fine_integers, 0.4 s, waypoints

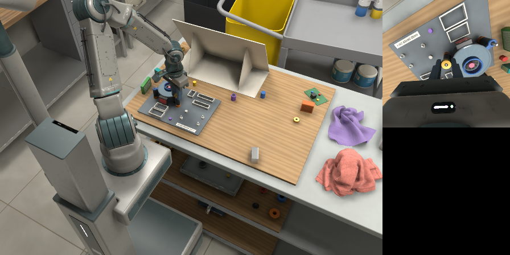R 436 5 91, 0 0 -100, 33 94 0, 25. Base. Camera -474 -606 1180, 55 33 -77, 48 -88 -3
43634,513,9091,-5304,-30932,10,2451,0,0,0

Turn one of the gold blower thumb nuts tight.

43813,602,9083,-5382,-30913,11,3551,-2,0,-4
